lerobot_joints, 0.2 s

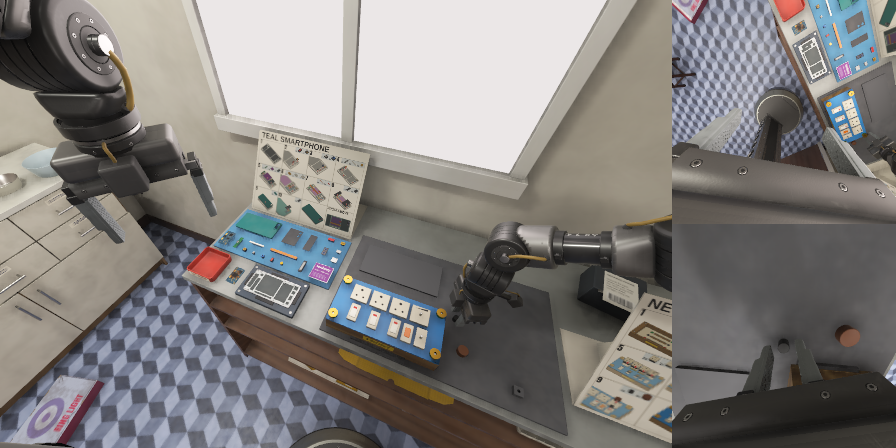R joints 79 39 -117 97 -57 -12 56, 470 -307 836, 0 0 -100, -100 0 0, 30. L joints 146 39 -115 131 -71 39 -152, 380 259 1267, 0 0 -100, 48 -88 0, 110. Torso joints 838. Base. Camera 130 4 1535, 69 4 -72, 6 -100 0
{"right_j1.pos": 79.0, "right_j2.pos": 38.9, "right_j3.pos": -117.1, "right_j4.pos": 96.9, "right_j5.pos": -57.0, "right_j6.pos": -12.4, "right_j7.pos": 56.5, "right_grip.pos": 27, "left_j1.pos": 145.5, "left_j2.pos": 39.1, "left_j3.pos": -115.0, "left_j4.pos": 131.2, "left_j5.pos": -71.3, "left_j6.pos": 39.4, "left_j7.pos": -152.3, "left_grip.pos": 100, "t1.pos": 838.2, "forward.pos": 0.0, "left.pos": 0.0, "turn_left.pos": 0.0}

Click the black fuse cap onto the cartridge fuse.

{"right_j1.pos": 77.6, "right_j2.pos": 38.5, "right_j3.pos": -117.2, "right_j4.pos": 95.4, "right_j5.pos": -55.8, "right_j6.pos": -12.8, "right_j7.pos": 55.4, "right_grip.pos": 27, "left_j1.pos": 145.5, "left_j2.pos": 39.1, "left_j3.pos": -115.0, "left_j4.pos": 131.2, "left_j5.pos": -71.3, "left_j6.pos": 39.4, "left_j7.pos": -152.3, "left_grip.pos": 100, "t1.pos": 838.3, "forward.pos": 0.0, "left.pos": 0.0, "turn_left.pos": 0.0}
